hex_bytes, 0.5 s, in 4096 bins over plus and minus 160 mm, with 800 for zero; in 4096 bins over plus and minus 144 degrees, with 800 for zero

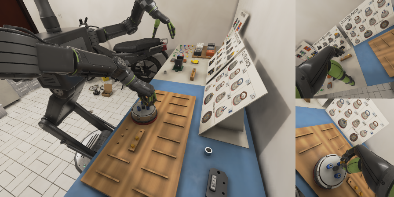R -30 398 496, 1 100 0, 100 -1 -3, 4, tips 15 39 124, 24 58 125, 5 59 126, -10 40 61, -21 40 56. L 79 188 863, 0 100 0, -97 0 24, 96, tips 15 12 123, 21 -106 124, 4 -106 125, -13 -107 122, -28 -104 102. Base. Camera 505, -4 60 80, 100 7 0

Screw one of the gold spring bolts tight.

81A8167FA802804B74FFF80F84F7E37F87E47F27FF7E27F480280A7CA7F880F7D27F6801802800800800000800800800800800800800800800800800800800800800800800800
